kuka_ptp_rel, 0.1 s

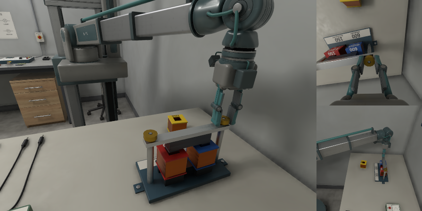R joints -22 96 191 191 0 -96 -149, 825 317 153, 0 0 -100, 15 99 0, 27. Torso joints 610. Camera 1096 37 349, -84 33 -42, 36 93 2

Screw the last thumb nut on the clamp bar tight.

PTP_REL {A1 0.00, A2 0.00, A3 0.0, A4 0.0, A5 0.02, A6 0.00, A7 1.88}
GRIP(0.0)
